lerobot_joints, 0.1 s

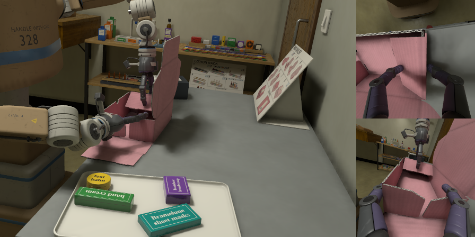R joints 32 36 -34 86 -55 30 104, 413 -89 843, 12 99 -10, 97 -9 23, 118, tips 0 -67 146, 0 67 147. L joints 112 15 -115 96 -57 10 79, 439 105 841, 13 -18 -98, 9 98 -17, 50, tips 0 32 146, 0 -34 146. Torso joints 405. Base. Camera 708 -1078 1212, -12 93 -33, 98 17 10
{"right_j1.pos": 32.0, "right_j2.pos": 36.0, "right_j3.pos": -34.1, "right_j4.pos": 85.7, "right_j5.pos": -54.6, "right_j6.pos": 30.1, "right_j7.pos": 103.7, "right_grip.pos": 93, "right_thumb_x.pos": 0.0, "right_thumb_y.pos": -67.4, "right_thumb_z.pos": 146.0, "right_index_x.pos": 0.0, "right_index_y.pos": 67.1, "right_index_z.pos": 146.6, "left_j1.pos": 112.0, "left_j2.pos": 15.3, "left_j3.pos": -114.7, "left_j4.pos": 96.5, "left_j5.pos": -56.9, "left_j6.pos": 10.2, "left_j7.pos": 78.6, "left_grip.pos": 40, "left_thumb_x.pos": 0.0, "left_thumb_y.pos": 32.2, "left_thumb_z.pos": 146.1, "left_index_x.pos": 0.0, "left_index_y.pos": -34.3, "left_index_z.pos": 146.4, "t1.pos": 405.1, "forward.pos": 0.0, "left.pos": 0.0, "turn_left.pos": 0.0}

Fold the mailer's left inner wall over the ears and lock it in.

{"right_j1.pos": 32.0, "right_j2.pos": 36.0, "right_j3.pos": -34.1, "right_j4.pos": 85.5, "right_j5.pos": -54.6, "right_j6.pos": 30.2, "right_j7.pos": 103.9, "right_grip.pos": 91, "right_thumb_x.pos": 0.0, "right_thumb_y.pos": -67.3, "right_thumb_z.pos": 146.9, "right_index_x.pos": 0.0, "right_index_y.pos": 64.4, "right_index_z.pos": 146.7, "left_j1.pos": 111.9, "left_j2.pos": 10.1, "left_j3.pos": -116.1, "left_j4.pos": 93.6, "left_j5.pos": -60.2, "left_j6.pos": 9.9, "left_j7.pos": 80.6, "left_grip.pos": 37, "left_thumb_x.pos": 0.0, "left_thumb_y.pos": 31.2, "left_thumb_z.pos": 146.1, "left_index_x.pos": 0.0, "left_index_y.pos": -32.3, "left_index_z.pos": 146.4, "t1.pos": 404.9, "forward.pos": 0.0, "left.pos": 0.0, "turn_left.pos": 0.0}
